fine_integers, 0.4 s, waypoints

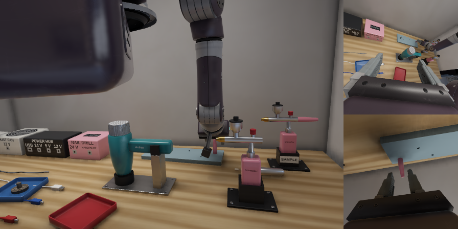R 480 -476 933, 73 -31 -61, 39 92 0, 38. L 327 93 1212, 49 -65 -58, -56 -75 35, 94. Base. Camera -228 -229 1177, 97 -13 -19, -14 -99 -6
47980,-47618,93265,4479,21910,-2256,3813,32723,9337,121201,23056,-5519,9463,9400,0,0,0

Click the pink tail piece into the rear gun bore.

49689,-47850,90031,4467,21920,-2269,2977,32736,9299,121194,23047,-5519,9475,9400,-7,-9,-4
